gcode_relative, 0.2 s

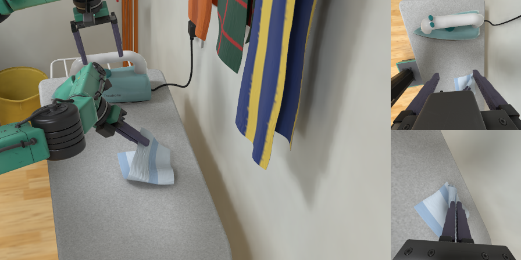R 527 116 945, 71 -3 -70, 58 -54 61, 2. L 456 285 1103, 18 -1 -98, 98 -3 18, 80. Camera 293 -1071 1954, 23 75 -62, 97 -25 6

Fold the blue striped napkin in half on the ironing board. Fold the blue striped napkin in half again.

T1 G91 G1 X-16.4 Y11.3 Z-18.9 A-10.8 B1.5 C10.8 S1.7
